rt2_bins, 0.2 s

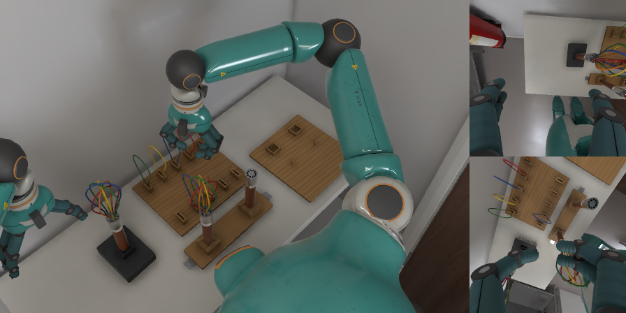R 425 -137 297, 0 2 -100, -88 -47 -1, 24, tips 0 -21 130, 12 20 131, -12 20 131. L 430 208 352, 2 1 -100, 0 -100 -1, 126, tips 0 75 145, 12 -74 147, -12 -74 147. Base. Camera -105 275 1155, 42 -43 -80, -72 -70 0

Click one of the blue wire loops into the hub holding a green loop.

0 135 125 96 127 128 125 206 128 128 128 128 128 128 128 128 128 128 128 128 128 128 128 0 128 128 128 128 128 128 128 128 128 128 128 128
